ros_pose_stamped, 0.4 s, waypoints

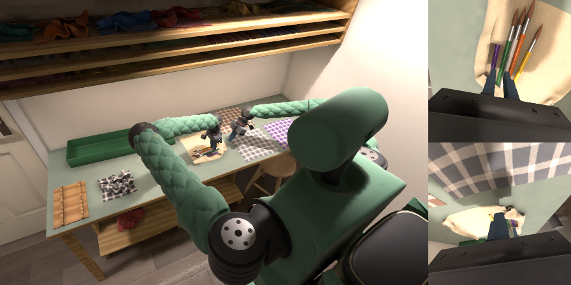R 792 -277 55, 5 53 -85, -100 9 0, 0. L 788 -150 48, 0 1 -100, 100 -3 0, 17. Base. Camera -77 426 1045, 61 -41 -68, -52 -85 4
right_pose: {position: {x: 0.7924, y: -0.2774, z: 0.0552}, orientation: {x: -0.647, y: 0.711, z: 0.185, w: 0.203}}
right_gripper: {position: 0.0000}
left_pose: {position: {x: 0.7883, y: -0.1499, z: 0.0483}, orientation: {x: -0.718, y: -0.696, z: -0.002, w: 0.002}}
left_gripper: {position: 0.0166}
base: {forward: 0.0000, left: 0.0000, turn_left: 0.000}

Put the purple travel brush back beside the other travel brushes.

right_pose: {position: {x: 0.7927, y: -0.2772, z: 0.0556}, orientation: {x: -0.647, y: 0.711, z: 0.185, w: 0.203}}
right_gripper: {position: 0.0002}
left_pose: {position: {x: 0.7759, y: -0.1573, z: 0.0503}, orientation: {x: -0.709, y: -0.706, z: -0.003, w: 0.002}}
left_gripper: {position: 0.0173}
